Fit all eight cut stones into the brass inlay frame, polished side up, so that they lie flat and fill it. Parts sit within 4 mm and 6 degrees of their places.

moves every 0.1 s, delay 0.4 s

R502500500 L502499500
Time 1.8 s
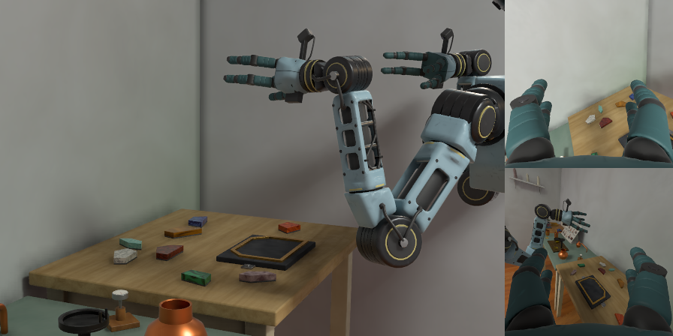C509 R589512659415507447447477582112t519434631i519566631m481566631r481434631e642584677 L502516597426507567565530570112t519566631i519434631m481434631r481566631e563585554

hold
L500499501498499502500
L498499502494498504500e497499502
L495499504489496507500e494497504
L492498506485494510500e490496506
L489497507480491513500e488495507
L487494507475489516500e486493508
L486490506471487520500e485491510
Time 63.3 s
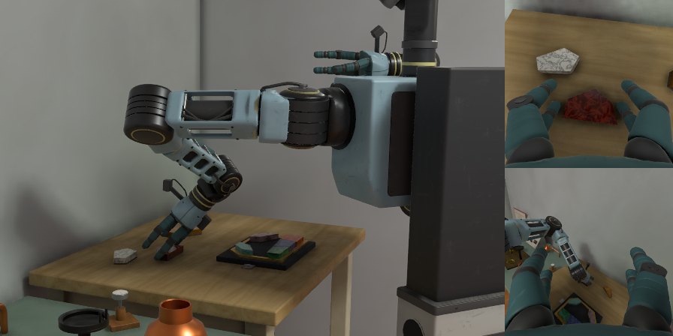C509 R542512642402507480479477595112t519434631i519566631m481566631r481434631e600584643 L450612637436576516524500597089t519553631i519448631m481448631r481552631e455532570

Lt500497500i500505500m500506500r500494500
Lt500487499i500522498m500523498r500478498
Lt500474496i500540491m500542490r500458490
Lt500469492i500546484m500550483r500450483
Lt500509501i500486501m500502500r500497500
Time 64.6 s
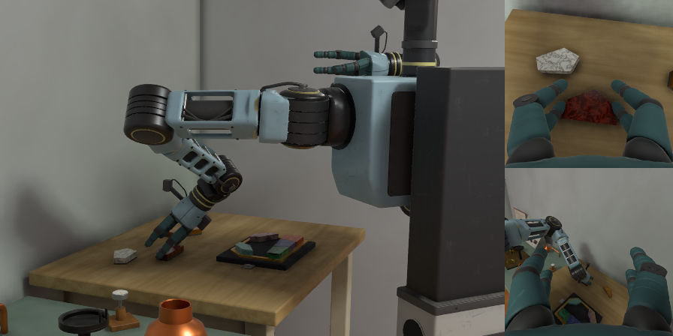C509 R542512642402507480479477595112t519434631i519566631m481566631r481434631e600584643 L450612637437576516524500597060t519539631i519462631m481457631r481543631e455532570

L520466499m500509499r500491499
L538469506500498501500m500509499
L554477513m500510500r500490500
L569487520500497500500m500511500e515493562
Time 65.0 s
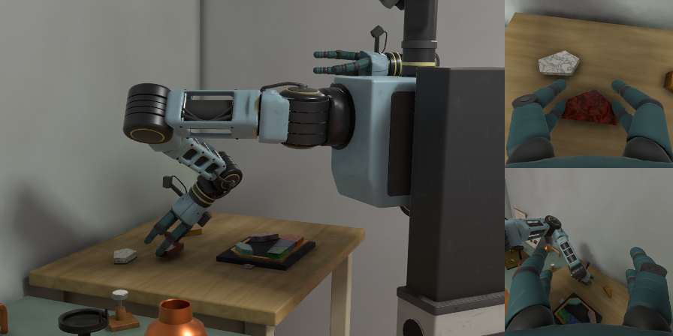C509 R542512642402507480479477595112t519434631i519566631m481566631r481434631e600584643 L451609637437576516524500597062t519539631i519461631m481457631r481543631e455532569

L577494520500497500500r500489500e522497570
L582497510m500512500
L583500496500498500500m500512499r500488499
Re501500500 L576503482500498499500r500487499e532502553
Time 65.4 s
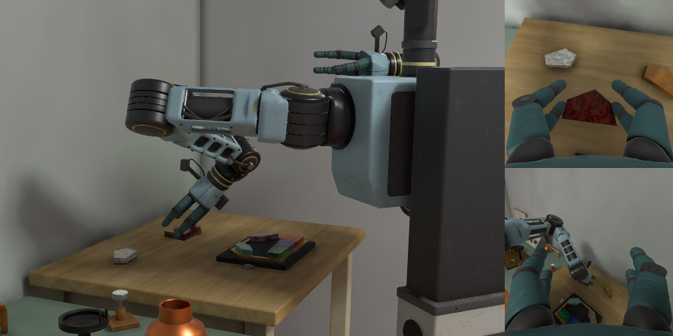C509 R542512642402507480479477595112t519434631i519566631m481566631r481434631e600584643 L463600640436575515523500597062t519539631i519461631m481458631r481542631e456529572

L564506474500498499500m500513499e533493546
L546508474r500486499e527491534
L530508479m500514499e522493524
L518507486499499500500r500485499e515493516
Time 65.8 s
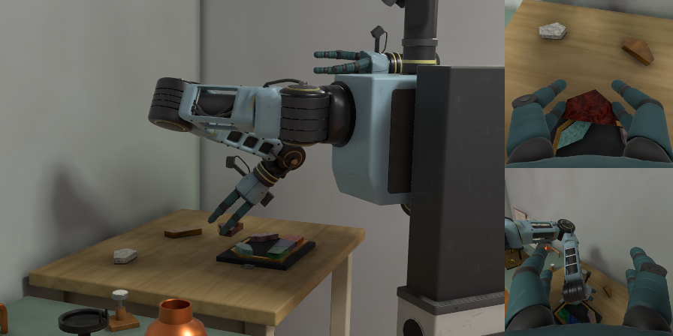C509 R542512642402507480479477595112t519434631i519566631m481566631r481434631e601584642 L488599643435575513520500598062t519539631i519461631m481458631r481542631e463529594

L510505491m500515499e512495511
L505503495500499500500r500484499e507497506
Lm500516499e502497502
Lr500483499
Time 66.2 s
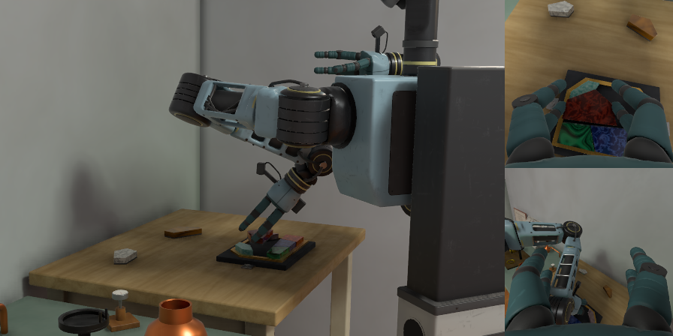C509 R543512642402507480479477595112t519434631i519566631m481566631r481434631e601584643 L503601635435575513519500598062t519539631i519461631m481458631r481542631e472528607

Lm500517499
hold
Lm500518499r500482499
L501501500499500499500t500503500i500497500m500515499r500485499
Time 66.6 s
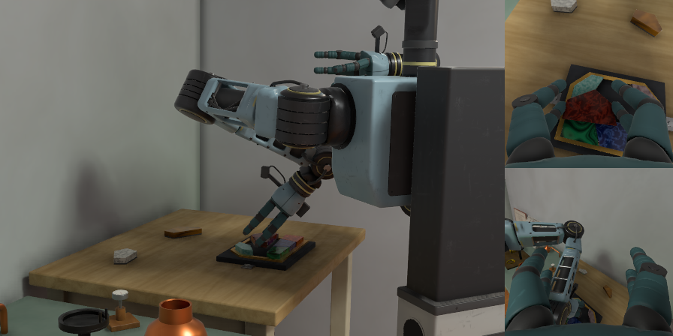C509 R542512642402507480479477595112t519434631i519566631m481566631r481434631e600584643 L505603634435575512518500598062t519539631i519461631m481458631r481542631e475526609

L500504502497500498500
L499508502496500498500
L499511501
L500511500
L501510499
L501507498
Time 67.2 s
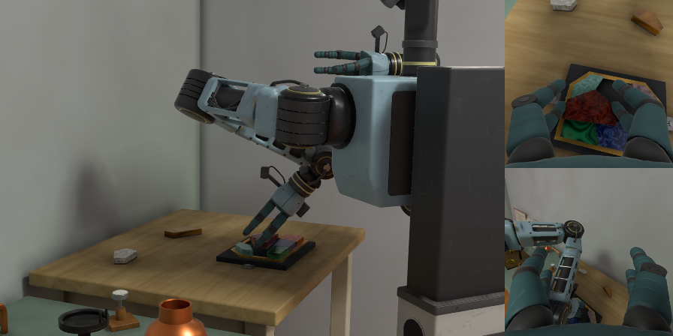C509 R542512642402507480479477595112t519434631i519566631m481566631r481434631e600584643 L505603634436576511518501598066t519541631i519459631m481458631r481542631e475526609

L501505497
hold
L501501498
hold
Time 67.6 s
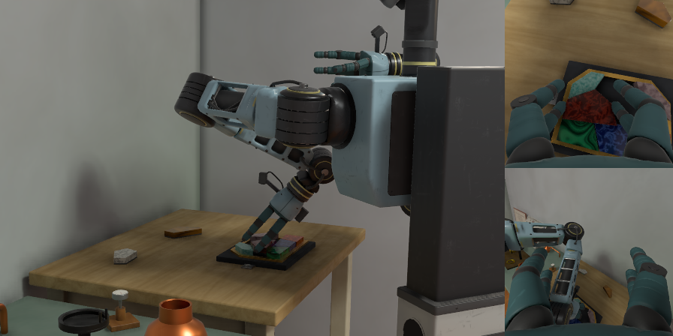C509 R542512642402507480479477595112t519434631i519566631m481566631r481434631e600584643 L504607634437577509518504598067t519542631i519458631m481458631r481542631e475528610

hold
Lt500512500i500487500m500502502r500498502
Lt500514500i500486500m500498503r500502502
Lm500495502r500504502
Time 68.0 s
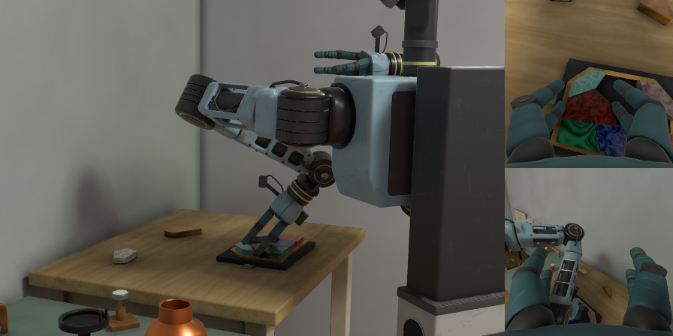C509 R542512642402507480479477595112t519434631i519566631m481566631r481434631e600584643 L504608634437577509518503598067t519542631i519458631m481458631r481542631e476529610

Lm500494501r500506501
Lm500491499r500509499
Lm500492498r500509498
Lm500494498
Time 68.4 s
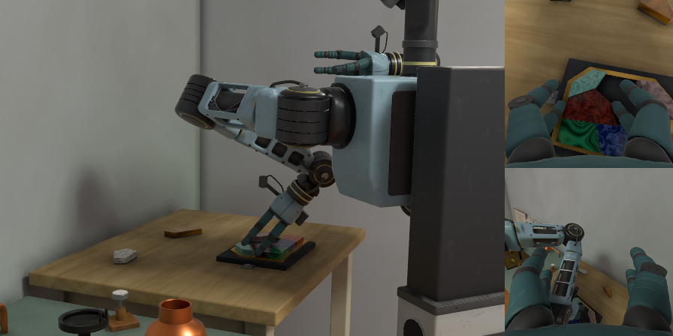C509 R542512642402507480479477595112t519434631i519566631m481566631r481434631e600584643 L504608634437577509518503598089t519553632i519448632m481456633r481544633e476529610

hold
Lm500498499
hold
hold
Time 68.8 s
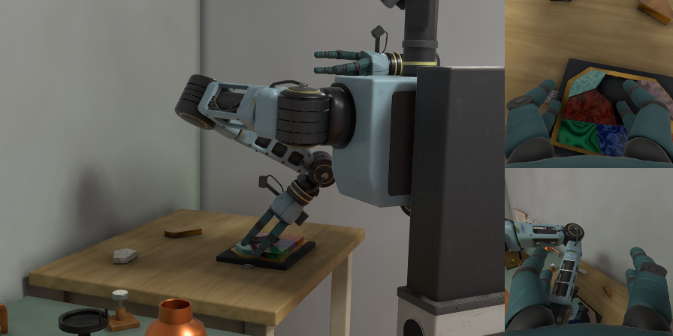C509 R542512642402507480479477595112t519434631i519566631m481566631r481434631e600584643 L504608634437577509518503598095t519556631i519445631m481447632r481553632e476529610

L500491499t500496500i500504500m500505500r500495500
L498483499500498500500
L485477498500490500500t500496500i500504500
L469478496500480499500t500497501i500506501m500506501r500494501
L449484494501468499500t500488501i500519501m500520501r500481501
L434491492501458499500t500496500i500506500m500507500r500493500
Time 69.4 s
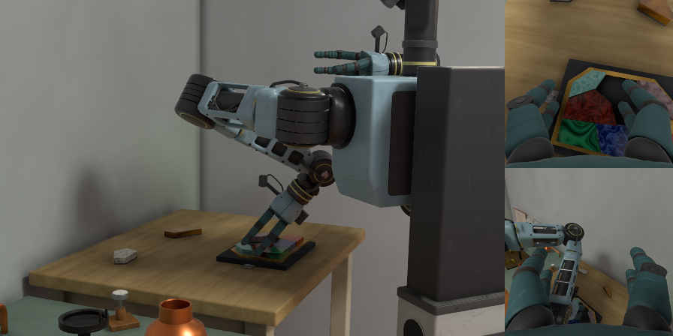C509 R542512642402507480479477595112t519434631i519566631m481566631r481434631e600584643 L504607634437577509518503598091t519554631i519446631m481447631r481553631e475529610

L424496491501452500500t500489499i500516499m500515499r500485499
L420498490501449500500t500506499i500491499m500489499r500510499
L419499490502448500500
L419499490502447500500i500488499
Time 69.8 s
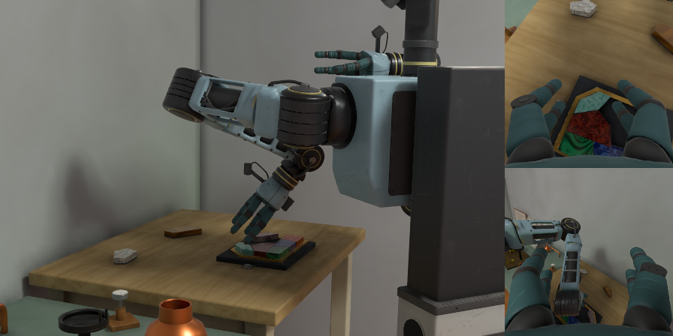C509 R543512642402507480479477595112t519434631i519566631m481566631r481434631e600584643 L494601632438578494494503600071t519545632i519458632m481459632r481541632e470525603

L420499490502447501500e493505485
L421500491502448501500
L425504492502451502500
L432508493502456502500
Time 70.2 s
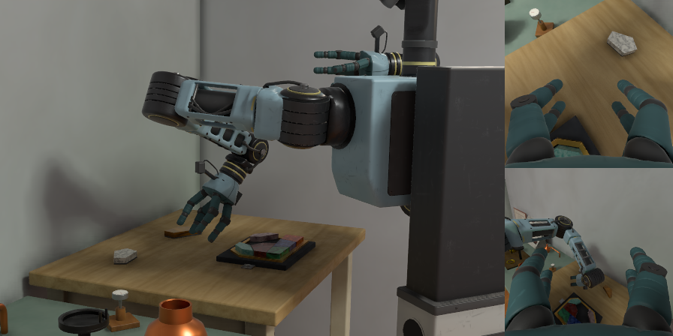C509 R542512642402507480479477595112t519434631i519566631m481566631r481434631e600584643 L468601629451579462441502581079t519549631i519454632m481453632r481546632e461526590

L447512494501465502500r500501500
L463513495501475502500
L478511497501485502500
L488508498501492502500
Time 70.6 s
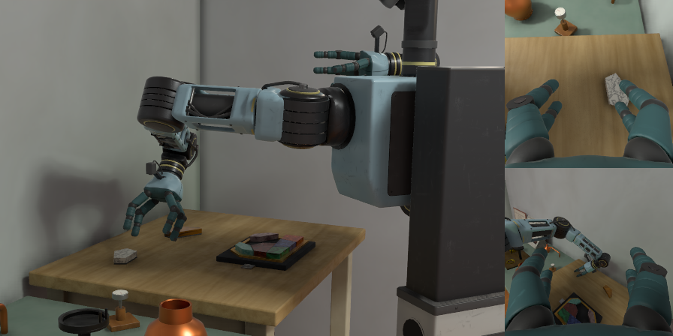C509 R542512642402507480479477595112t519434631i519566631m481566631r481434631e600584643 L443601626480580443406502534084t519550631i519450631m481450631r481549631e459529586

hold
hold
L501500500
hold
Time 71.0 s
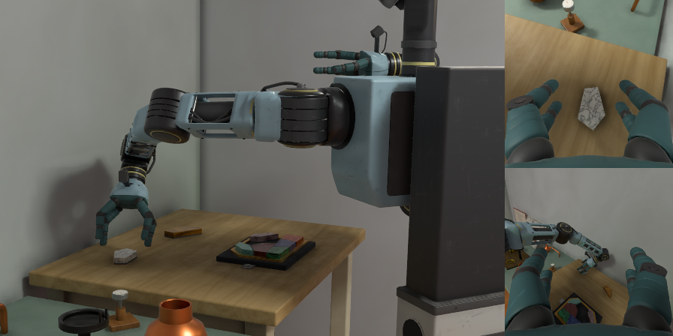C509 R542512642402507480479477595112t519434631i519566631m481566631r481434631e600584643 L430605624497580440400501506084t519550631i519450631m481450631r481550631e462534591

hold
hold
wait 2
L502498499
hold
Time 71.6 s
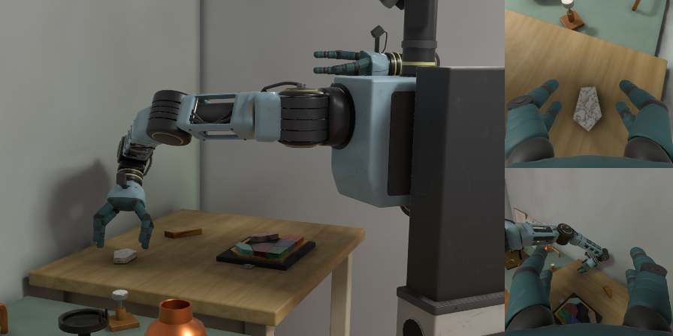C509 R542512642402507480479477595112t519434631i519566631m481566631r481434631e600584643 L430606624497580440400500505084t519550631i519450631m481450631r481550631e462536592

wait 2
L502503500t500495500i500506500m500505500r500495500
L503508500499499500500t500489500i500512500m500511500r500489500
L503512500t500489500i500512500m500512500r500489500
L502513499t500499500i500502500m500501500r500499500
L501510499t500490499i500516499m500516499r500484499
L501506499t500496500i500503500m500504500r500496500
Lt500499500i500502500m500502500r500498500
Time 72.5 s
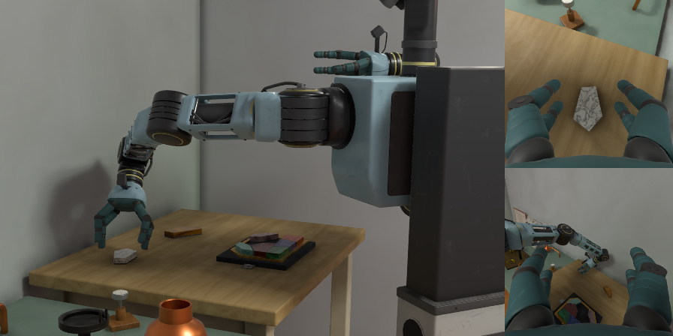C509 R542512642402507480479477595112t519434631i519566631m481566631r481434631e600584643 L430607624497580440400500504074t519545631i519455631m481454631r481546631e463536592

L502500499t500501500i500497500m500498500r500502500
hold
hold
hold
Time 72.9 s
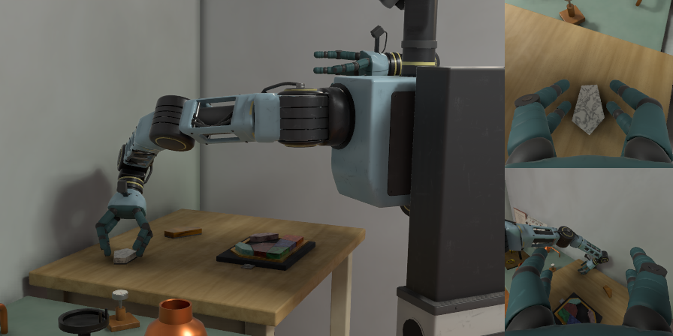C509 R542512642402507480479477595112t519434631i519566631m481566631r481434631e600584643 L430611624498579439400500504052t519535631i519467631m481466631r481534631e464539594

Lt500488500i500511500m500512500r500488500
hold
Lt500496499i500507499m500507499r500493499
Lt500485495i500524492m500524492r500476492
Lt500476491i500537483m500538482r500462482
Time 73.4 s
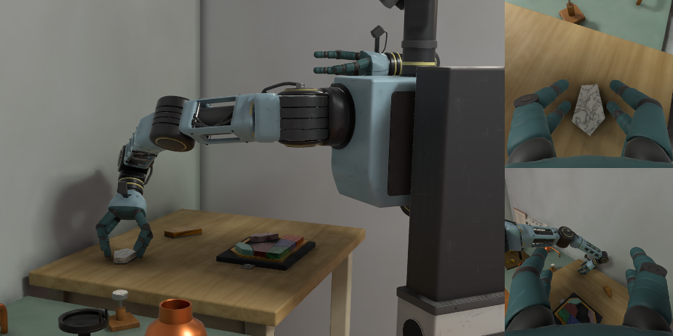C509 R542512642402507480479477595112t519434631i519566631m481566631r481434631e600584643 L430611624498580439400500504055t519536631i519465631m481465631r481536631e464539594

Lt500475489i500537480m500541478r500458478
Lt500510504i500485506m500501500r500498500
Lm500501501
L501495499m500502501
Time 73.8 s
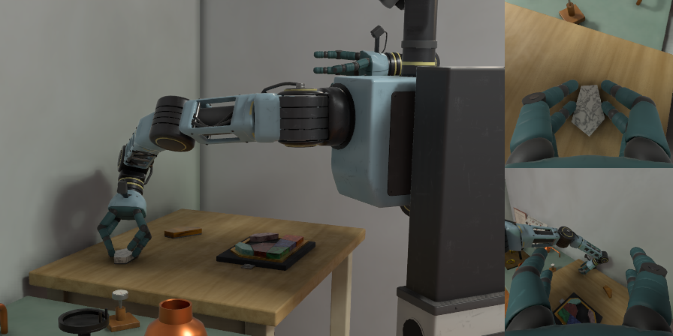C509 R542512642402507480479477595112t519434631i519566631m481566631r481434631e600584643 L430612624498580439400500504019t519519628i519484628m481474631r481526631e464539594

L501487499t500505502i500489503m500504500r500496500
L504477500500504500500m500505500
L510468502500512500500m500506499r500495500
L519467504500523500500m500502499r500498500
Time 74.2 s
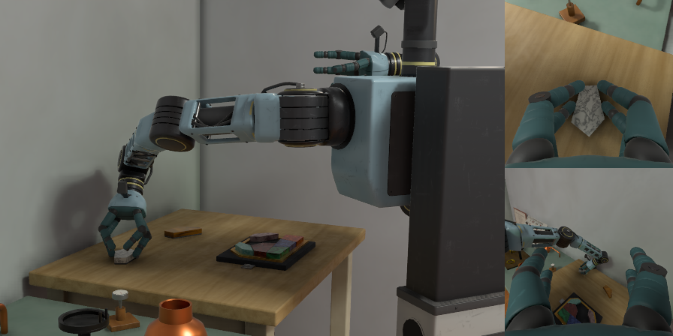C509 R542512642402507480479477595112t519434631i519566631m481566631r481434631e600584643 L430611624498579439400500504022t519521630i519483629m481472631r481527631e464539594

L528473507500535500500r500501500
L535483509500545500500m500499500r500501500
L538491511500550500500
L540496512499553500500m500499500e496487487
